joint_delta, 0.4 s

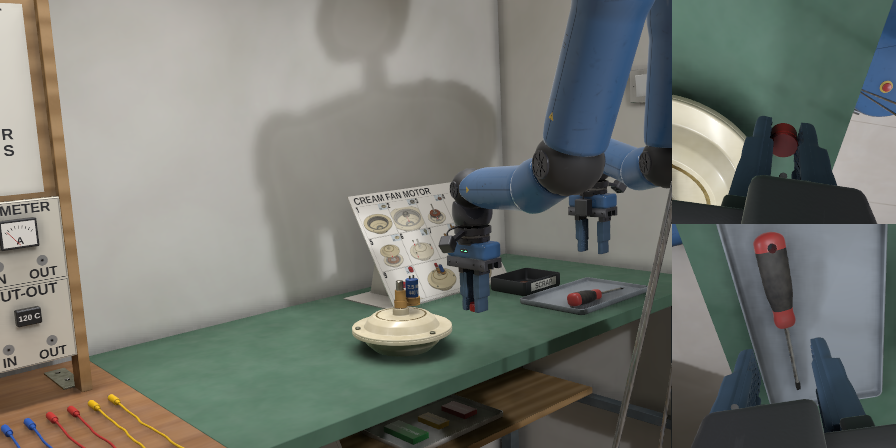R joints 53 -1 100 0 -99 -123, 290 -496 129, 0 -1 -100, 94 -35 0, 41. L joints -42 17 69 0 -86 -69, 419 -92 85, 0 0 -100, -93 36 -1, 20. Torso joints 838. Base. Camera -80 1169 438, 53 -84 -14, -85 -53 -6

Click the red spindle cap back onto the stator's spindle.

R500500501500500500500 L557537605502353403480
